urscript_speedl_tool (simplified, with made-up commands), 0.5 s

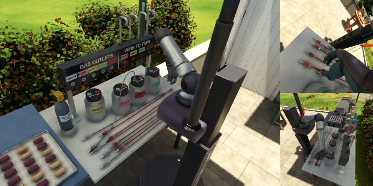R 293 870 1267, -20 98 5, 60 16 -78, 19, tips 15 29 124, 24 64 125, 7 64 125, -10 40 66, -21 39 59. Base. Camera 993, 3 62 78, 100 -5 0

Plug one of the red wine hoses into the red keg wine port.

speedl(in_tool([0.046, 0.008, 0.111, 0.04, 0.19, -0.21]), a=5)
rq_move(203)
set_thumb([0.000, 0.000, 0.000])
set_index([0.000, 0.000, 0.000])
set_middle([0.000, 0.000, 0.000])
set_ring([0.000, 0.000, 0.000])
set_little([0.000, 0.000, 0.000])
set_base([0.000, 0.000, 0.000])
